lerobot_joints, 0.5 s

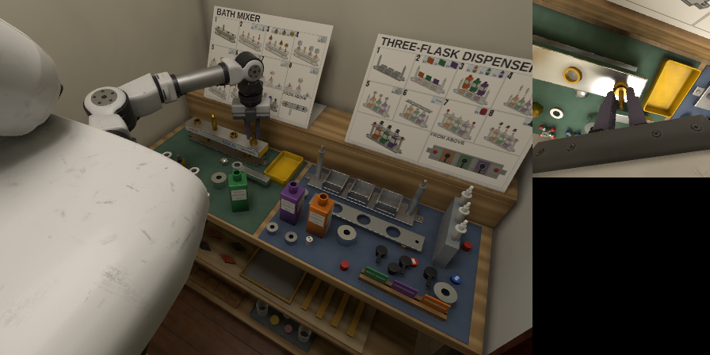R joints -50 103 89 88 77 90 119, 797 48 106, 1 -1 -100, 39 -92 1, 17. Torso joints 605. Camera 97 -315 676, 66 30 -69, 40 -91 -1
{"j1.pos": -50.0, "j2.pos": 103.2, "j3.pos": 89.5, "j4.pos": 88.0, "j5.pos": 76.6, "j6.pos": 90.4, "j7.pos": 118.7, "grip.pos": 16, "t1.pos": 605.3}

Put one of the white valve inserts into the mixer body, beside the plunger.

{"j1.pos": -50.0, "j2.pos": 105.0, "j3.pos": 87.8, "j4.pos": 87.1, "j5.pos": 74.9, "j6.pos": 92.4, "j7.pos": 119.2, "grip.pos": 21, "t1.pos": 605.4}
